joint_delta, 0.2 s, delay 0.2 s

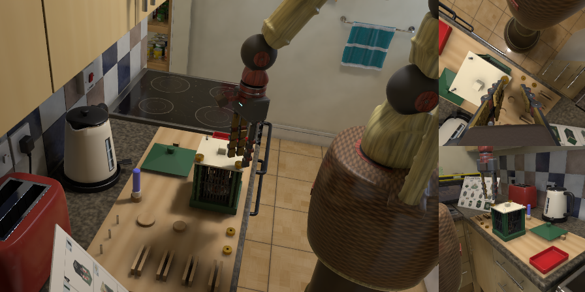R joints -30 -4 37 114 1 33 158, 384 207 1141, 1 1 -100, -78 62 0, 40. Torso joints 421. Camera 115 1074 1738, 30 -79 -54, -90 -42 11

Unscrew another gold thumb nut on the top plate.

R531501504503499494592500
